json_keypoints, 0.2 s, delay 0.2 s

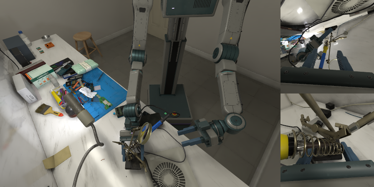R 798 -300 67, 89 5 -45, 4 -100 -4, 70. L 741 -90 148, 17 -95 -27, 94 7 35, 51. Camera 1000 -242 715, -67 -4 -74, -2 100 -4
{"right": {"points": [690.8, -306.6, 120.8, 795.9, -255.4, 68.3, 799.4, -345.2, 64.8]}, "left": {"points": [720.0, 23.8, 179.6, 773.7, -87.5, 159.8, 707.4, -92.5, 135.3]}}

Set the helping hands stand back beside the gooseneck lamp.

{"right": {"points": [652.8, -327.8, 148.8, 754.7, -273.8, 96.8, 761.1, -353.2, 88.6]}, "left": {"points": [718.8, 24.0, 180.6, 772.4, -87.3, 160.8, 706.2, -92.3, 136.2]}}
